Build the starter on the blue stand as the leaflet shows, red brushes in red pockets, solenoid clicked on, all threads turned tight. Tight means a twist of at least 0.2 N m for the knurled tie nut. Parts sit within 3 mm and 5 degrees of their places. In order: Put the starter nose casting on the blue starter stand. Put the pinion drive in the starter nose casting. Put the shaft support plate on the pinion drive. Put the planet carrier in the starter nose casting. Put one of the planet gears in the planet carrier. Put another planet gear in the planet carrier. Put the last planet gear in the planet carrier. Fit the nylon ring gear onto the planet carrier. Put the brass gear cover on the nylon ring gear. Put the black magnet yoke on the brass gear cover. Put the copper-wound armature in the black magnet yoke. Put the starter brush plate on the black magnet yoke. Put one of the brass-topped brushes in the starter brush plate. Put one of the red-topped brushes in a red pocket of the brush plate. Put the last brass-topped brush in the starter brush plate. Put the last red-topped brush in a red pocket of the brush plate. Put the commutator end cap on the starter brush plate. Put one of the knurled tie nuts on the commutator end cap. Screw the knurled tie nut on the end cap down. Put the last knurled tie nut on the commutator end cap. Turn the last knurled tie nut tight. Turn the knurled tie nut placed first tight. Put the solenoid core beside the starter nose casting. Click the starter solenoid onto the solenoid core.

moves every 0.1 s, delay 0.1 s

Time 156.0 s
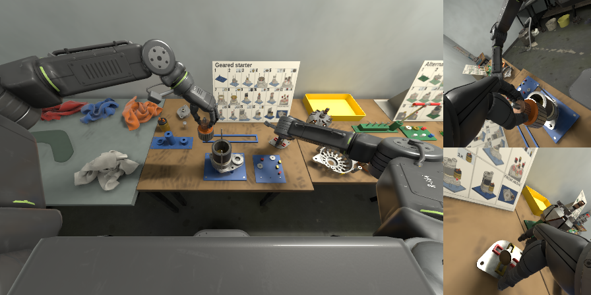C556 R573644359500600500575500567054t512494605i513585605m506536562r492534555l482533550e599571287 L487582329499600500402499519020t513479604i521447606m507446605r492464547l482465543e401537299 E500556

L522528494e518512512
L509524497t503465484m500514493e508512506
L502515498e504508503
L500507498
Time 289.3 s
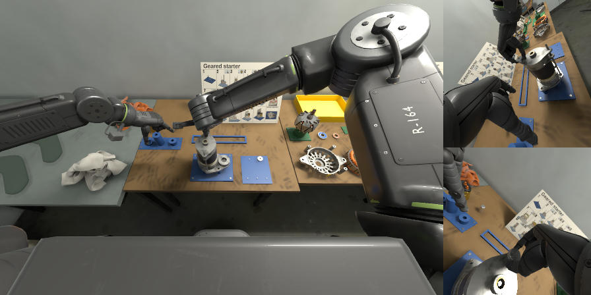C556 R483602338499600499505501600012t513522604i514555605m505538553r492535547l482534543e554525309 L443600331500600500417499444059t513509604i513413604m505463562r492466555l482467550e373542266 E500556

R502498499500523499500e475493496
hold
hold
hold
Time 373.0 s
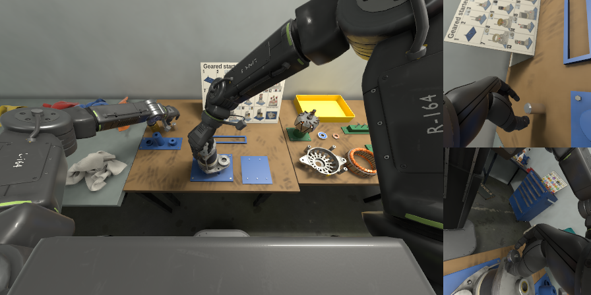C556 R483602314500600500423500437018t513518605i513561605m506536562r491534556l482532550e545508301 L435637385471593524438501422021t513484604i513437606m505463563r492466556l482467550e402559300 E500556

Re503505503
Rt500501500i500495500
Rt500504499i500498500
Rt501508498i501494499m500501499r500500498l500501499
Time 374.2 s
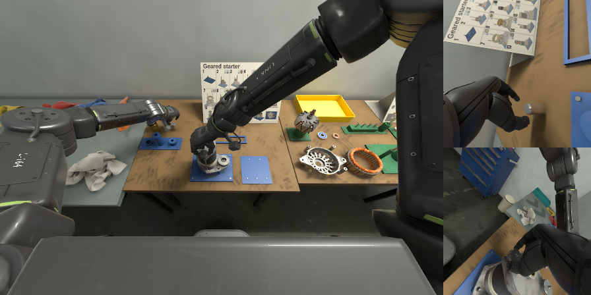C556 R482602314500600500400500505012t512522605i513555605m506536557r492533551l482533546e550502298 L435637385471593524438500422021t513484604i513437606m505463563r492466556l482467550e402559300 E500556

R501499500501560501500t503515496i501488497r500500498e513522514
R502499500501560500500i501489497m500501498r500501498l500501498e515541524
R502500499500560499500t503516496e506552528
R502500499499560499500
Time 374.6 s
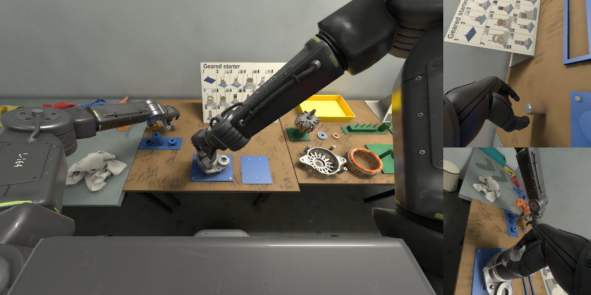C556 R482602314500600500430499571012t512521605i513555605m506537554r492534549l482534544e554507301 L435637385471593524437500422021t513484604i513437606m505463563r492466556l482467550e402559300 E500556

R502499499500560499500e462516508
R502499499501560500500t501515496r500501499l500501499
R501499498501558499500e451500496
R502499498501541500500e465499495
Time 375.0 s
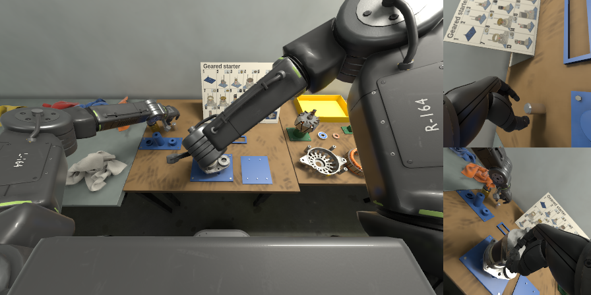C556 R483602314500600499496501600012t514522605i513555605m506537553r492534548l482534543e546517306 L435637385471593524438500422021t513484604i513437606m505463563r492466556l482467550e402559300 E500556

R502499498501521500500
hold
Rt501513497r500501499
R502499499500500500500t500514496i502487496
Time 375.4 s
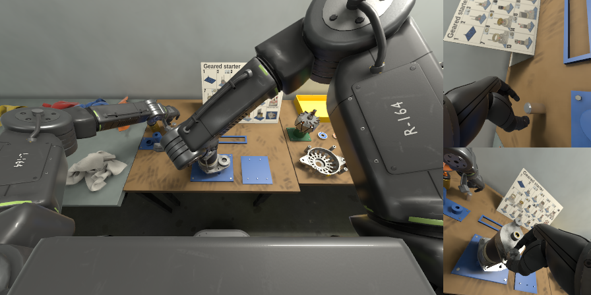C556 R483602314500600500532500595011t514523605i513556605m506537553r492535547l482535543e537516304 L435637385471593524438500422021t513484604i513437606m505463563r492466556l482467550e403559300 E500556

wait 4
Rt500513497i502489497
Rt500506499i501495499
Rt500499500i499500500
Ri499501500
Rt500499500i500502500
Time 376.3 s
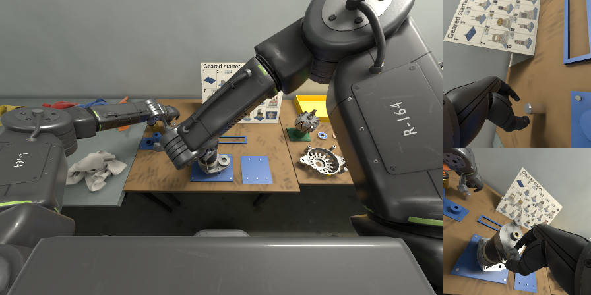C556 R483602314500600500533500594013t514521605i513556605m506537553r492536547l482535543e537516304 L435637385471593524438500422021t513484604i513437606m505463563r492466556l482467550e403559300 E500556

Rt499498500i500502500
Rt499496500i500504500
R500500499i500503500
Rm500499503r500499501l500500501
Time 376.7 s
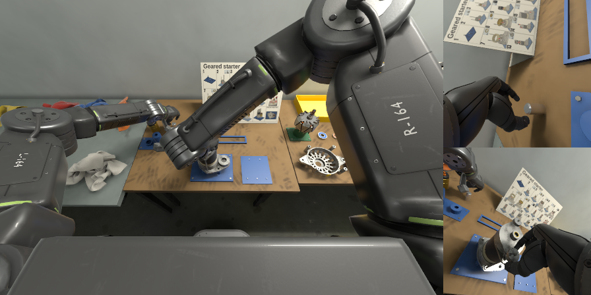C556 R483602314500600500532500595018t514518605i513560605m506537553r492536547l482535543e537516305 L435637385471593524437500422021t513484604i513437606m505463563r492466556l482467550e402559300 E500556

Rt499500500m500499506r500498505l500498504
Rm500499506r500499504l500499503
R501499499500485500500m499500505r500499506l501498505e512503503
R501499499500465500500m499500504e525496502
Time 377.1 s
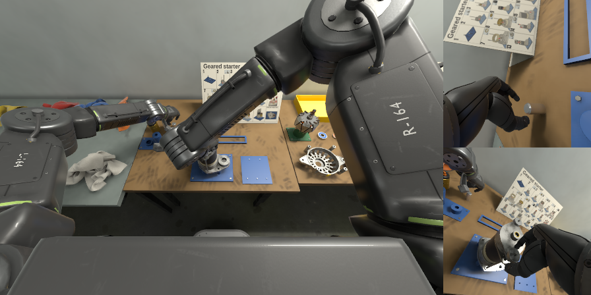C556 R483602314500600500532500595019t513517605i513561605m506536559r492534551l482534546e537516305 L435637385471593524438500422021t513484604i513437606m505463563r492466556l482467550e402559300 E500556

R501499499500449500500r500500504l501499503
R502499498500442500500r500500502e551503504
R501499498500440500500l500500501
R501500498500440500500
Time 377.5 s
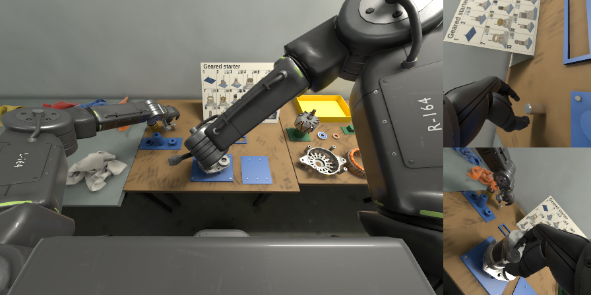C556 R482602314501600500473501596019t513517605i513561605m505536562r492534555l482532549e548516305 L435637385471593524437500422021t513484604i513437606m505463563r492466556l482467550e402559300 E500556

R501500498500440501500l500500501e539495493
R501500498500440501500
R501500498499439501500e490462481
R500499499500440501500
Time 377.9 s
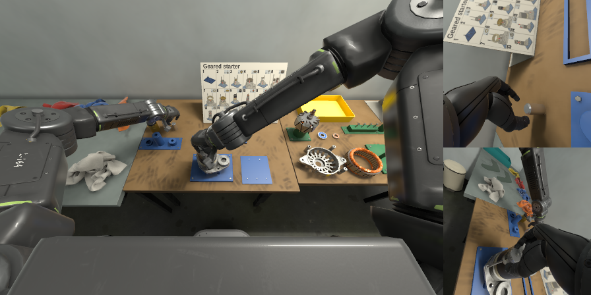C556 R482602314502600500415501553019t513517605i513561605m505536562r492534555l482532550e561514304 L435637385471593524437500422021t513484604i513437606m505463563r492466556l482467550e402559300 E500556

R499497501500442502500e436455474
R499495502500445502500e452480487
R503498498499445499500e476506503
R506501498499444498500t499503499e493523515
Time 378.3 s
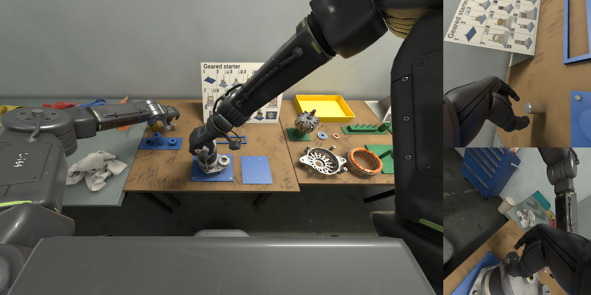C556 R481602314498600501401499485021t513515605i513561605m505536562r492534555l482532550e546500296 L435637385471593524438501422021t513484604i513437606m505463563r492466556l482467550e403559300 E500556

R506501500500451498500e499527518
R504501501500469499500e501520513
Re500510506
hold
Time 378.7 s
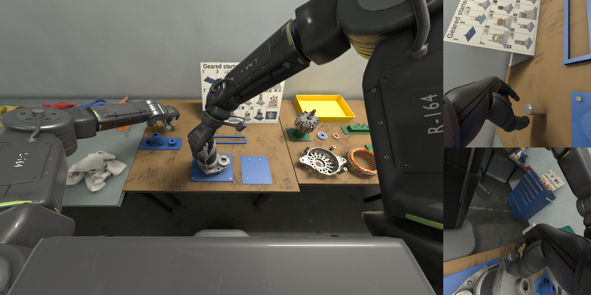C557 R482602313500600500422500438018t513518604i513561605m505536562r492534555l482532550e544507300 L435637385471593524438500422021t513484604i513437606m505463563r492466556l482467550e402559299 E500556

R501499498t500499500
hold
hold
Rt500502500i499498500
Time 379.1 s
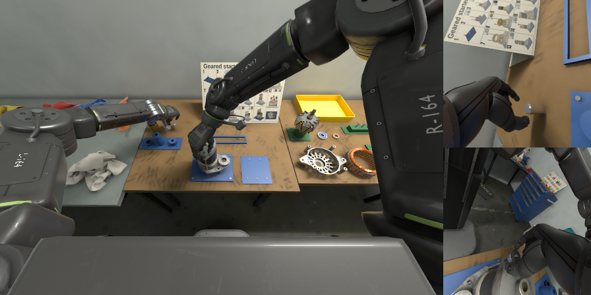C556 R482602314500600500423500437019t512517604i513561605m505536562r492534555l482532550e544508301 L435637385471593524438500422021t513484604i513437606m505463563r492466556l482467550e402559300 E500556

Rt500505500i499495500
Ri500495500e503503502
Rt500504500i500494500
Ri501496499
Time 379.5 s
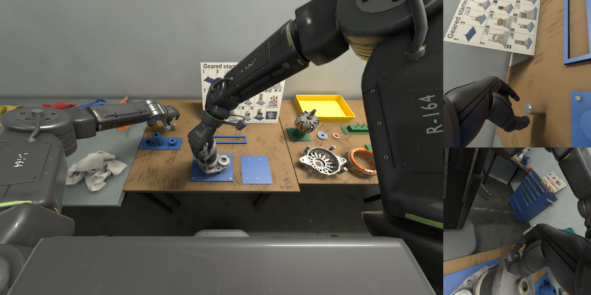C556 R482602314500600500422500437014t512520605i513557606m505536562r492534555l482532550e545508301 L435637385471593524437500422021t513484604i513437606m505463563r492466556l482467550e402559300 E500556

Rt501508498i501493498m500500498r500500499l500501498
Rt502513496i502489496m500500497r500500497l501500498
hold
R501499499500502500500t501514497i501488497m500500497l501500498
R501499498500519500500t501514497r500500498l500500498
R500499499501538500500m501500497r500500498l500500498
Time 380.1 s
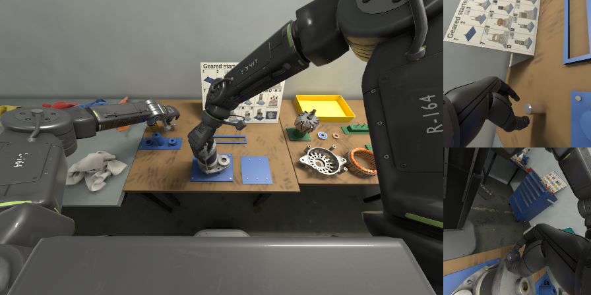C557 R482602314500600500422500437012t513521604i513555605m505536559r492534552l483533548e545508301 L435637385471593524438500422021t513484604i513437606m505463563r492466556l482467550e402559299 E500556

R500499499501553500500r500500498l500500498
R501499500500558500500
R501499500500560500500i502490497m500500497r499500498l500500498
R501499500500560500500
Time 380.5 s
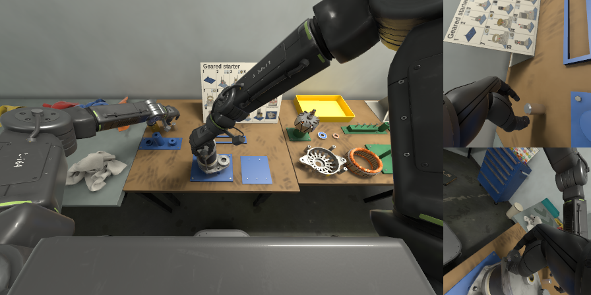C556 R482602314500600500401500487012t512521604i513554605m506536556r492534550l483533545e550503298 L435637385471593524437500422021t513484604i513437606m505463563r492466556l482467550e402559300 E500556

R501499500501560501500e508505503
R501499500501560501500t503515496m500501499r500501499l500501499e513523514
R502500499500560500500e514541524
R502500499500559499500e506553528
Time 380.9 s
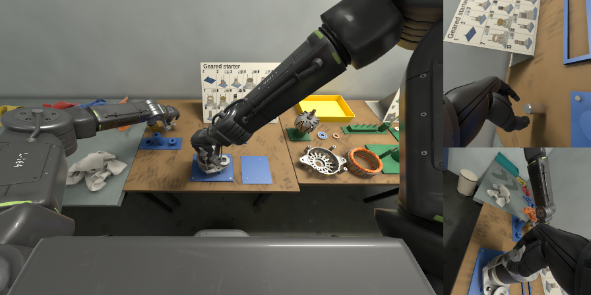C556 R482602314499600501418499558012t511521605i513554605m506536553r491534549l482533544e553504299 L435637385471593524437500422021t513484604i513437606m505463563r492466556l482467550e402559300 E500556

R502500499499559499500
R502500499500560499500t502513496i501488496r500501499l500501499e461517508
R502499499501560500500e450503500
R501499498501558499500e450498495
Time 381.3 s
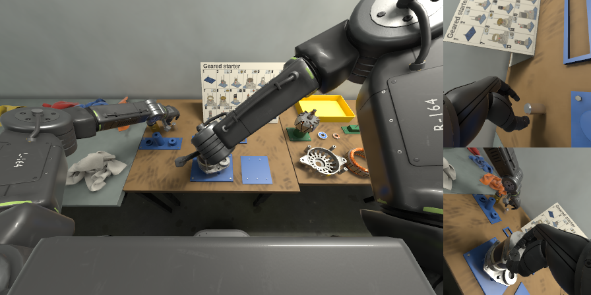C557 R483602314500600499478501598012t514522604i513555605m506537553r492535548l482534543e550517306 L435637385471593524438500422021t513484604i513437606m505463563r492466556l482467550e402559299 E500556

R502499498501541500500
R502499498501522500500e481498496
hold
R501499498500501500500
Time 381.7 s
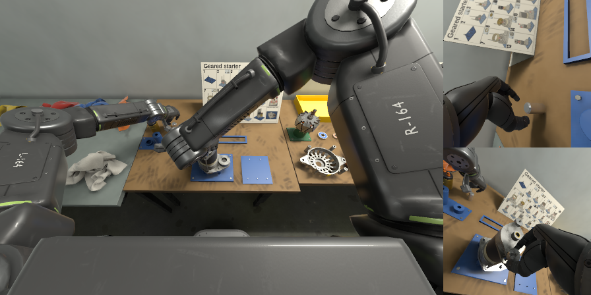C557 R483602314500600500532500595012t514522604i513555605m506537553r492535547l482535543e538516305 L435637385471593524438500422021t513484604i513437606m505463563r492466556l482467550e403559299 E500556

R501499498
Rt500510498i502490498r500501500
Rt500504499i501496499
Rt500499500i500501500r500499500
Rt500499500r500499500
Rt500498500i500501500
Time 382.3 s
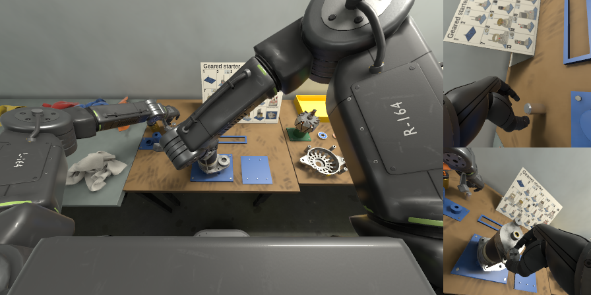C556 R483602314500600500533500595013t514521604i513557605m506537553r492535547l482535543e536516304 L435637385471593524437500422021t513484604i513437606m505463563r492466556l482467550e402559300 E500556

Rt500497500i500502500
hold
hold
R501500499500498500500t499499500i499502500m500499503r500500502l500499502
R501500500500482500500i500502500m500500505r500499505l500499503e515503504
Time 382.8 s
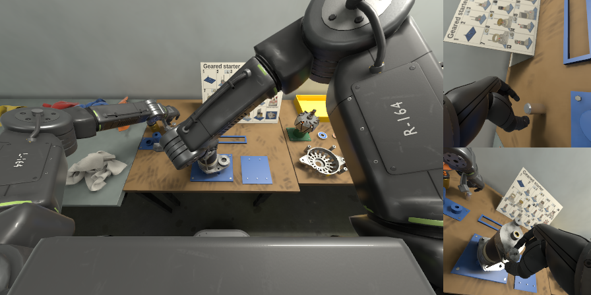C556 R483602314500600500532500595017t514518604i513559605m506537553r492535547l482535543e536516304 L435637385471593524438500422021t513484604i513437606m505463563r492466556l482467550e402559300 E500556

R501500500500462500500l500499505e527496502
R501499499500447500500i500501500m500500505e543498504
R501499498500441500500r500500502l501499503e557512507
R501499497500440500500r500500502l500500501e566526508
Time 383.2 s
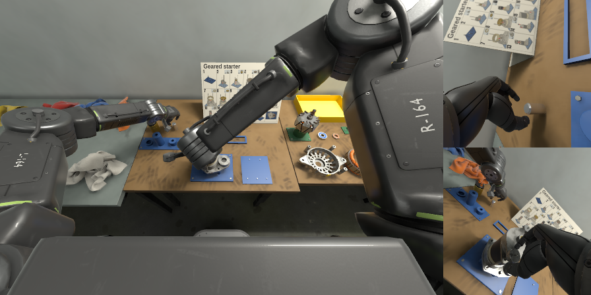C556 R483602314501600500487501599018t513518604i513561605m506537559r492534552l482533547e544515305 L435637385471593524437500422021t513484604i513437606m505463563r492466556l482467550e403559300 E500556

R501500499500440501500m499500502l500500501
R501500499500439501500r500500502l500500501
R501500498500440501500e523484490
R500500497500448501500e498466486
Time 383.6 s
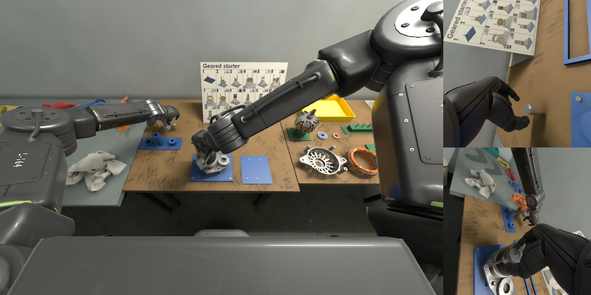C556 R482602314502600500424501565018t513518604i512561605m505536561r492534554l482533549e563521306 L435637385471593524437500422021t513484604i513437606m505463563r492466556l482467550e402559299 E500556

R500500498499457501500
R499499500500464502500e434438470
R499496503501467503500e433450472
R500496502501463502500l500500501e453476484
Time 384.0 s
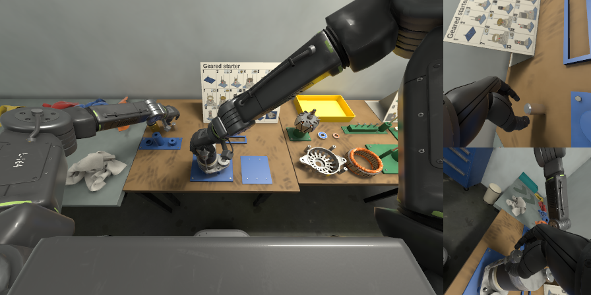C557 R482602313500600500401500516019t513518604i513561605m505536562r492534555l482533549e556506300 L435637385471593524437500422021t513484604i513437606m505463563r492466556l482467550e402559299 E500556

R503499498499458499500t499500500e476500499
R505501498499452498500e490515510
R505501499500447498500t498502500e498526518
R503501500500456498500e501526517
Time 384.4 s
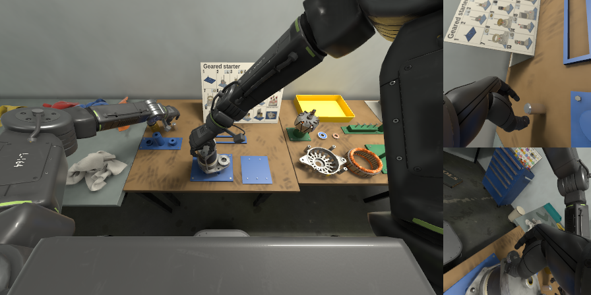C556 R482602314499600500407499464020t513517604i513561605m505536562r492534555l482533550e544501297 L435637385471593524438500422021t513484604i513437606m505463563r492466556l482467550e402559300 E500556

R503500500500474499500
Rm500500501
Rt501500500
hold
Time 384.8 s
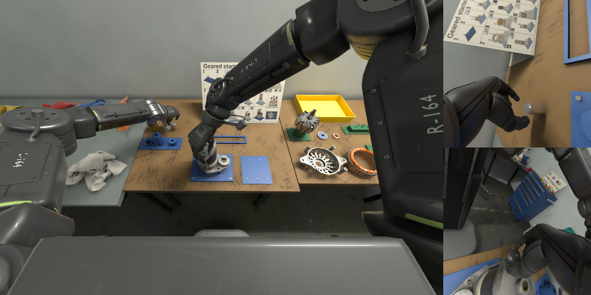C556 R483602314500600500422500437019t512518604i513561605m505536562r492534555l482533550e545508301 L435637385471593524438500422021t513484604i513437606m505463563r492466556l482467550e402559299 E500556

R500500499
Rt500505500i500495500
Re502504502
Ri500495500
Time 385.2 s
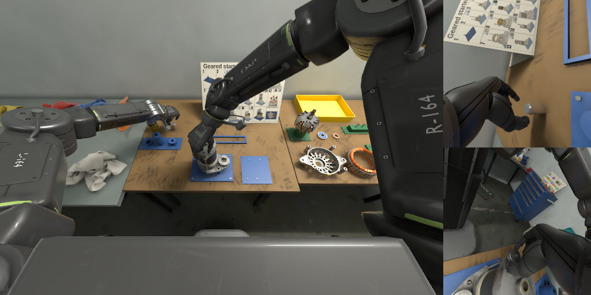C556 R482602314500600500422500437016t513519604i513560605m505536562r492534555l482533550e545508301 L435637385471593524438500422021t513484604i513437606m505463563r492466556l482467550e402559299 E500556

Rt500501500i500498500
Rt500506499i500495499m500500499r500500499l501500499
Rt500509498i501492498m500500497r500500497l501500498
R501500499501513500500t500506499i500496499
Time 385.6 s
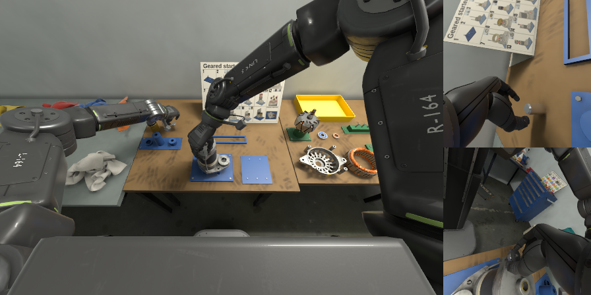C556 R482602314500600500422500437013t513521605i513556605m505536562r492534555l482533550e545508301 L435637385471593524437500422021t513484604i513437606m505463563r492466556l482467550e402559299 E500556

R500500499501532500500t500508499i500495499m500500497l500500498
R500499499500549500500m500500497r500500498l500500498
R501499499500557500500t502508498i501495499r500500498
R501499499500560500500t503510498i501494499m500500497r500500498l500500498
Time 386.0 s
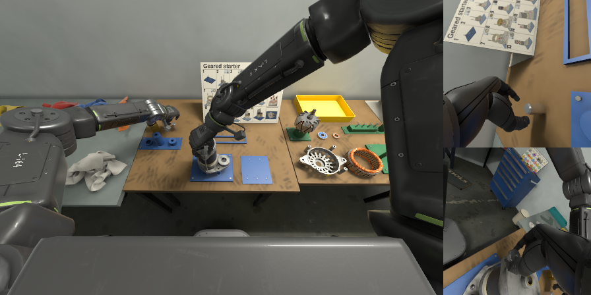C556 R482602314500600500404500473013t511520605i513555605m505536558r492534552l482533547e548505300 L435637385471593524437500422021t513484604i513437606m505463563r492466556l482467550e402559299 E500556

R501500500500560500500t503511497i501493498r500500498
R501499500500560501500t503512497i501491497m500500497r500500498l500501498e507501501
R501499500501560501500t503514497i501490497e512517512
R501499499501560500500t503515496i501489497m500501498r499501498l500501498e514536522
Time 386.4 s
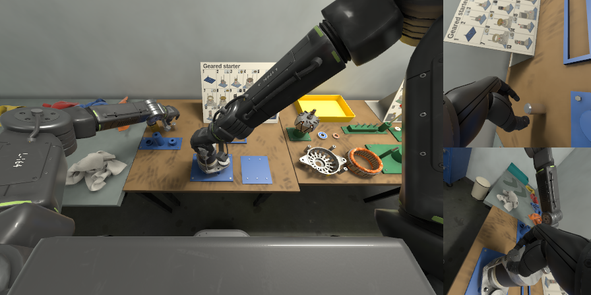C556 R482602314500600500410500545012t512521605i513554605m505536555r492534549l482534545e552502297 L435637385471593524438500422021t513484604i513437606m505463563r492466556l482467550e402559300 E500556

R502500499500560499500e510551528
R503500499499560499500t504516496m500501499l500501499e493549524
R502500499500560499500t504514496r500501499l500501499e470527513
R501499498500560499500e451503500
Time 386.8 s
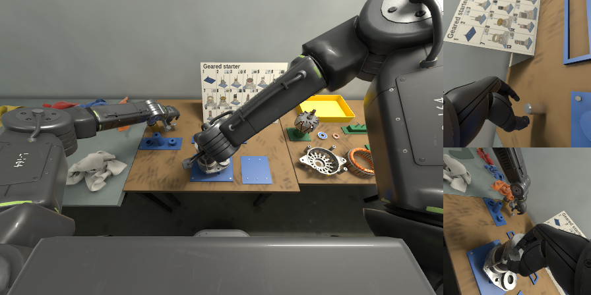C556 R482602314500600499464501593012t513522604i513555605m505537553r491535548l482535543e555516305 L435637385471593524438500422021t513484604i513437606m505463563r492466556l482467550e402559299 E500556

R501499498501560500500
R501499498501547500500t500514496i502488496r500501500e458497494
R501499498501527500500
hold
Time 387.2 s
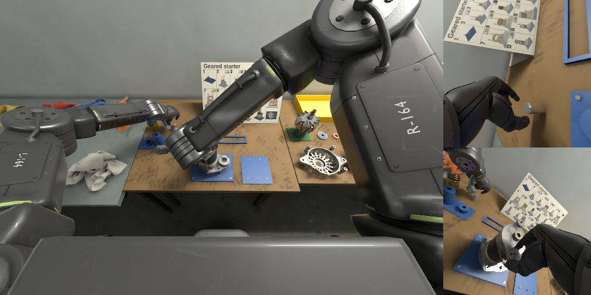C556 R483602314500600499528501596012t514522604i513555605m505538553r492536547l482535543e540517305 L435637385471593524438500422021t513484604i513437606m505463563r492466556l482467550e403559300 E500556

Rt501511497i502489497
Rt500507499i501493499
Rt500506499i500494499m500500501l500500501
Rt500503499i500497499
R501500499t500501500i500500499m500500499l500500499
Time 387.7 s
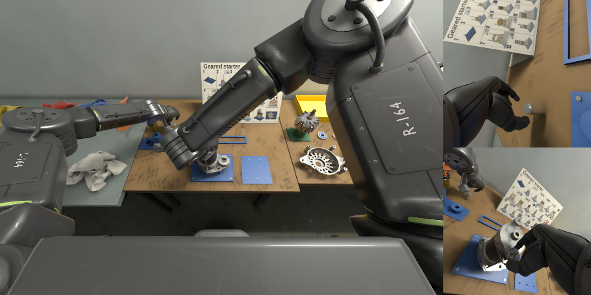C556 R483602314500600500532500595012t513522605i513556606m505538553r492536547l482535543e537516304 L435637385471593524437500422021t513484604i513437606m505463563r492466556l482467550e403559300 E500556

Rt500499500m500500499l500500499
Rt500499500i500501500
Rt500498499i500502500
Rt500497499i500503500
Rt500497500
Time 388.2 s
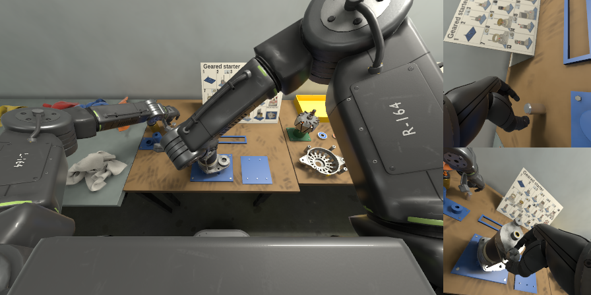C556 R483602314500600500532500595015t513520604i513558605m505537553r492536547l481535542e536517305 L435637385471593524438500422021t513484604i513437606m505463563r492466556l482467550e402559300 E500556

Rm500500503r500500501l501499502
R501499499500488500500m500499506l501499503e511504503
R501499499500468500500i500501500m500498506r500498505l501498505e523497502
R501499499500451500500m500499506r500499503
